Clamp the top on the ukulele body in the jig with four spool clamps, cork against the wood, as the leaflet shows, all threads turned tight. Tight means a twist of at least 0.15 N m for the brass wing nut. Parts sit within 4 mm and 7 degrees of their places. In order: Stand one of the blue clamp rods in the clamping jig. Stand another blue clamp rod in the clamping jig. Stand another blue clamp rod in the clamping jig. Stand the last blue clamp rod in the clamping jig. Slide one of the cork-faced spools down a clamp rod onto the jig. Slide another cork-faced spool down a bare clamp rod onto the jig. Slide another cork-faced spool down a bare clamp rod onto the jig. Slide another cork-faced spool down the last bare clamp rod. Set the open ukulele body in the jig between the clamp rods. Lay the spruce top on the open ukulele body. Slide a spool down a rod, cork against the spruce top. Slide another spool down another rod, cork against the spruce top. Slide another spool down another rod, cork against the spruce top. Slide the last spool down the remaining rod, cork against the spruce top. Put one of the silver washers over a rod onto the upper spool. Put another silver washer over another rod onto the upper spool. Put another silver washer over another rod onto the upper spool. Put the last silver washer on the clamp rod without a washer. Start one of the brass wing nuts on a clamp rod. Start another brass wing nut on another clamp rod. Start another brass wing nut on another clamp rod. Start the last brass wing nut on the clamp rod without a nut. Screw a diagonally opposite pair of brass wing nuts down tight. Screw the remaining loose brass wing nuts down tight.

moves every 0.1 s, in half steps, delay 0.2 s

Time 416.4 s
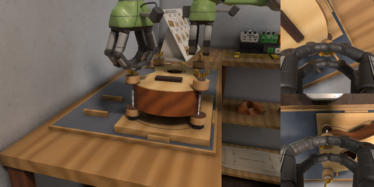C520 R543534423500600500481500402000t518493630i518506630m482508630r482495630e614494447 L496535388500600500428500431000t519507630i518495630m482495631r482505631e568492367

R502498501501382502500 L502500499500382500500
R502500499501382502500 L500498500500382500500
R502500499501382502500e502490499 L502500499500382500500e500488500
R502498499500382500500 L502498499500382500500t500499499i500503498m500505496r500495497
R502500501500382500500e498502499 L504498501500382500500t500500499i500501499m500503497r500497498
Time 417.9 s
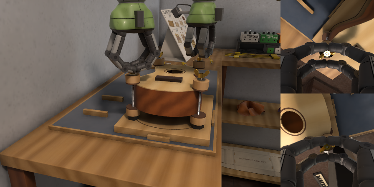C520 R543537423500600500557500582000t518493630i518506630m482508630r482495630e615487447 L497538388500600500593500536000t519508630i518494629m482494631r482506630e570480367

R502498501500608500500i500499499m500498499r500501499 L504498501500606500500t500498499i500504499m500505497r500495498
R502500499500610500500 L502498499500606500500t500496498i500507497m500508495r500492496
R502500499500610500500 L502500499500606500500t500498499i500504498m500505497r500494497
R502498499500608500500 L502500499500606500500t500498499m500506497r500495498
R502500499498608501500 L502498499500606500500r500495498
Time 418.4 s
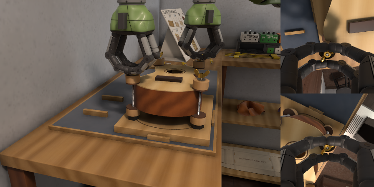C520 R543537423500600500600500503000t518493630i518506629m482508630r482495630e615491447 L497538388500600500585500448000t519507630i518495629m482494630r482506630e571482366

R502500499498608501500 L502498499500606500500
R502500499499610498500 L502498499500606500500r500494497
R502500499499608498500r500501499 L502500501500606500500
R502498499500608500500e496504499 L502500499500606500500t500497499m500507497
R502500499500608500500 L502498499501606502500i500505498r500493497
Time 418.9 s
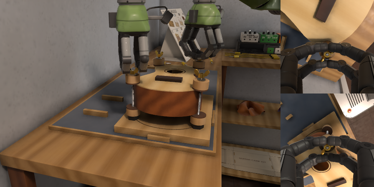C520 R543537423500600500558500419000t518493630i518506629m482508630r482495630e614497447 L497538388500600500507500400000t519507630i518495630m482494631r482506630e570486367

R502500499500610500500e498500499 L504498499501606502500i500504498
R500500500500610500500 L504500499498606501500
R500500500500608500500e498496501 L504500499498598501500i500505497m500507496r500492496
R500500500500608500500 L504500499500566500500t500496498i500506497m500508496r500491496
R502500501500610500500e500494500 L504500499500520500500i500508496m500509495r500490495e494520502
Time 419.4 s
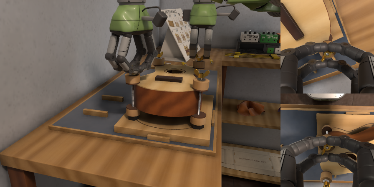C520 R543537423500600500465500406000t518493630i518506629m482508630r482495629e613498446 L496538388500600500423500437000t519506630i518495630m482495631r482506631e569490367

R501500502498610501500 L504506499499460498500t499496498i500509495m500509495r500488494
R500502500498604499500t500501499e500498500 L502504499499410498500t499496497i500510494m500510494r500487493e498504501
R500504500499568498500 L504506499500384500500t499495497
R500508500502520499500i500502502 L501508498500386500500m500511493
R500506500500458500500t500503500 L499504498500428500500
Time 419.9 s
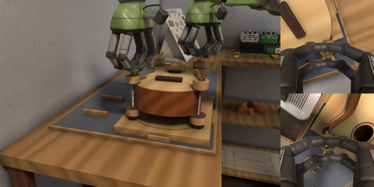C520 R544536423500600499404499472000t518491630i518502627m482510630r482498627e613497446 L497537388500600500439500421000t518506630i518495630m482495631r482506631e568492367

R501504502500410500500i500504502 L498500501500474500500
R501506502500386500500
R502508501500388500500t500501499
R502504501500426500500t500501499
Rt500502499i500498499m500496498r500503499 L504496499t500496498i500507496m500509495r500490495
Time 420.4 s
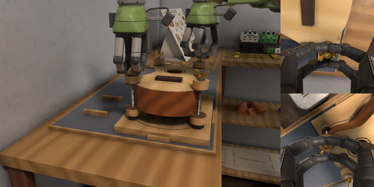C520 R543537423500600500436499424000t518492630i518506629m482509630r482495629e614495447 L496538388500600500478500402000t518506630i518495630m482495631r482506631e569491367

Rt500505497i500494496m500492495r500506496 Lt500500499i500502499m500503498r500496498
Rt500506496i500492495m500491494r500508495
R502494499t500502499i500498499m500497498r500502499 L502496499t500500499i500501499m500503498r500497497
R498474501500498500500t500499500i500500501m500499499r500500501 L504476501
R490456503500492500500 L512456497500494500500
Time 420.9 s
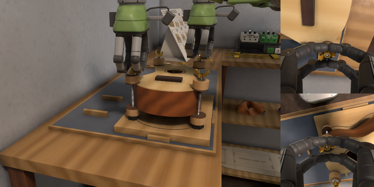C520 R543537423500600500454500411000t518494629i518505628m482507629r482496628e614494447 L497538388500600500478500402000t518507630i518495630m482494631r482506631e569490367

R471462509500468500500m500499499e472462495 L535460491500470500500m500503498r500497498e504486499
R451480517500440500500t500501499r500501499 L560480483500444500500i500502499
R437492520500424500500t500504498i500496497m500495497r500504497 L573494479500430500500
R433498521501422502500t500506496i500492495m500491494r500508494 L576500476500426500500r500497498
R433498521501422502500t500504498i500494497m500494497r500506497 L575500477502424499500m500502498
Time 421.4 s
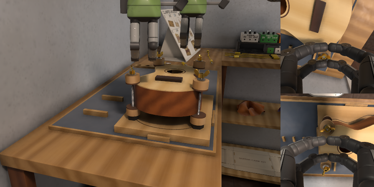C520 R535530425501600499482500402000t518492630i518506629m482508630r482495629e609487446 L505531386499600500505500400000t518507630i518494630m482494631r482506631e575488365

R436500523501422502500t501500500i500500501m500499500r500500501 L575500477501424498500e569502480
R440502522501432502500t500499500m500500501 L573500479499426498500e565508481
R449508517501446502500m500500499 L573502479499428498500e565508481
R470514510501468502500t500501499i500500499m500499499r500501499 L567504481499436498500e561502482
R490522503t500502499i500498498m500497498r500502498e492504500 L560510483499450498500r500498499e552508486
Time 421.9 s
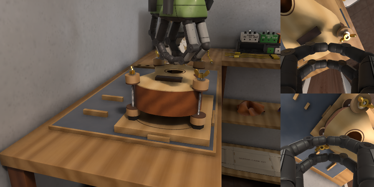C520 R518531431501600500546500411000t519492630i518506630m482508630r482495630e594481445 L524530379499600500566501425000t518507630i518494630m482494630r482506630e594488359

R501522502t500505497i500494496m500493496r500506495e502502499 L537516490499472498500e531514492
R504518501t500506497i500492496m500491495r500508495 L515522496
R502510501t500502499i500498499m500498499r500502499 L502524499
Rt500500501i500500501m500501500r500500501 L501520502500500500500
L502512501
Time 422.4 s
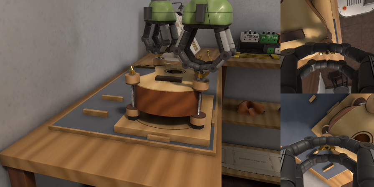C520 R516536432500600500555500416000t518494629i518505628m482507629r482495628e591481445 L533534376500600500586500448000t518507630i518494630m482494630r482506630e605491356

Rt500500499
R504498499t500501499i500499499m500499499 Li500503499
Rr500501499
R502498499498504501500 L502498499500508500500t500498500
R502500499498528501500m500498500 L501498502500546500500
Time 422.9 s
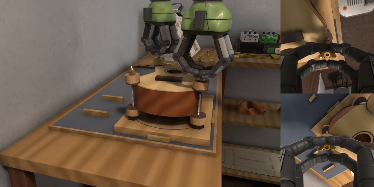C520 R516536432500600500554500416000t518493630i518506629m482509629r482495629e591481445 L533537376500600500586500448000t518507630i518494630m482494630r482506630e606492356

R502500501500556500500 L499498502500586500500
R502500501500570500500 L499498502500608500500
R502498499501572502500r500502500 L502498499500612500500m500502499
R502498499500572500500m500498499e500508500 L502498501500612500500e496510501
R502498499500572500500 L502500501500614500500t500497497i500506496m500506496r500494496
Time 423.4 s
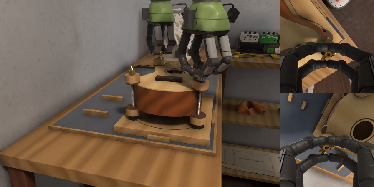C520 R516536432500600500518500402000t518493630i518506629m482508630r482494629e591483445 L533536377500600500539500408000t518507630i518494630m482494630r482506630e605495356

R502498501500570500500t500502499i500498499r500502499 L502500499500614500500t500494496i500510494m500510494r500490494e500500500
R504500501500570500500 L502498499500612500500m500511494r500489494
R502500501500572500500i500498500 L502498501500612500500e500496500
R502500499500572500500 L502500501500612500500e500494500
R502500499498572501500 L502500501500614500500m500511494r500489494
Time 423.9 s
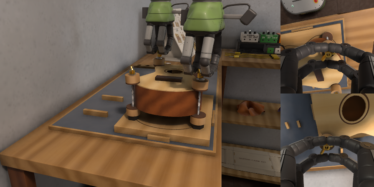C520 R516536432500600500454500411000t518493630i518506629m482508630r482495629e591486445 L533536376500600500442500419000t518507630i518495629m482494630r482506630e604496357

R502498501498560501500 L502498499501598502500e500502500
R502492501500496500500 L500492500501520502500m500512494
R502486501500424500500i500498499 L502486501500434500500
R504482501500388500500 L502482501500392500500r500488494
R502482501501382502500m500497499 L504482501500382500500m500512493r500488493
